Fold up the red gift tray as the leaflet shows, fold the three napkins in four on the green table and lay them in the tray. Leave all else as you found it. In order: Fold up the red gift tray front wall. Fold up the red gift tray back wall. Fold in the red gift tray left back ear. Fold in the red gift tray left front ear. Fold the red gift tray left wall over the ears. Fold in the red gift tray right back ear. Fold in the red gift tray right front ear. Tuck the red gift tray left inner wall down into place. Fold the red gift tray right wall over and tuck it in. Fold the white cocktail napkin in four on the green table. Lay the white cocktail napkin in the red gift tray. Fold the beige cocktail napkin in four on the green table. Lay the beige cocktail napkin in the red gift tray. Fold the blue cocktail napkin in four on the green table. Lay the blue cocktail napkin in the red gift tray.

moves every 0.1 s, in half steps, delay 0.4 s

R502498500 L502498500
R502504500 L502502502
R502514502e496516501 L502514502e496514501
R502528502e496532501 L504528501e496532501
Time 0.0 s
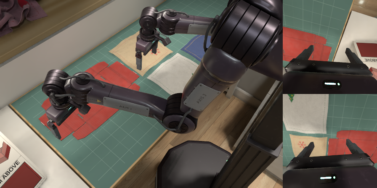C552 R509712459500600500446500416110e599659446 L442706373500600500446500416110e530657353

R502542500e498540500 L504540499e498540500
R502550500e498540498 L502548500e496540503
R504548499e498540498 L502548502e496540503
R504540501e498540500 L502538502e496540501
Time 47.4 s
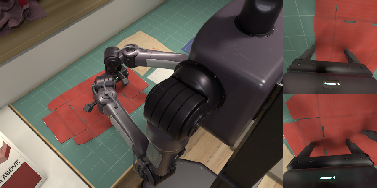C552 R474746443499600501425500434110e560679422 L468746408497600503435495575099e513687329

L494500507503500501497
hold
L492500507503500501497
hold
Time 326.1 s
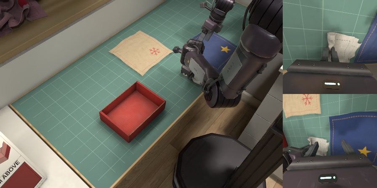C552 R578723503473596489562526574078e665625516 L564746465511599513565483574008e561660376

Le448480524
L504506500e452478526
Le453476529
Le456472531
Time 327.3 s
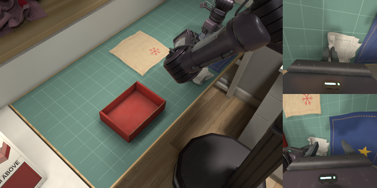C552 R578723503473596489562526574078e665625516 L563746465511599512565484574007e531645392

L506500501e490472531
L506492501
L501476498499500502495
L498464495
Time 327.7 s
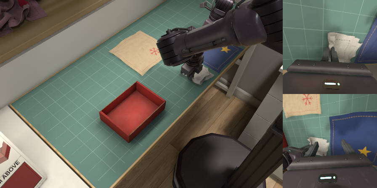C552 R578723503473596489562526574078e665625516 L563746465511599512566484574007e526636401

L496456495499500502500
L494454494497500501500
L492450494496502503500
L489446492
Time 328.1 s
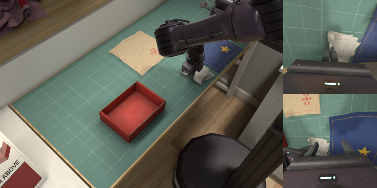C552 R578724503473596489562526574078e665625516 L564743465510599512566484574005e524634402

L488444489497500501500
L484440487496500503500
L481440485
L478444481
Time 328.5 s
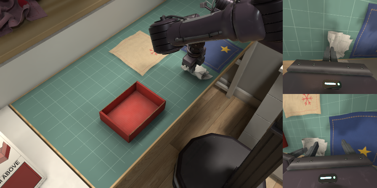C552 R578724503473596489562526574078e665625516 L562731464509599510566487573002e519628401

L475450482499500502500
L472456480e474464489
L468460476e473462483
L461464470e473468470
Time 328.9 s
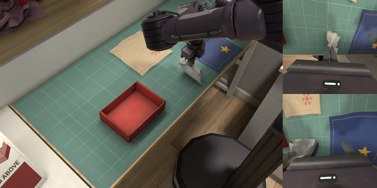C552 R578724503473596489562526574078e665625516 L558719462508599509567488574002e514624399

L454466464
L447466460
L446470457
L444474456
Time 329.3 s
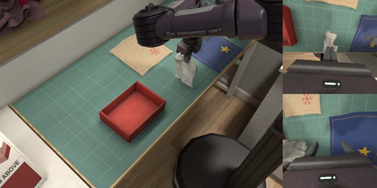C552 R578724503473596489562526574078e665625516 L550709456507599508567489574002e507615392

L444478456
L443482458
L449490459
L455496462
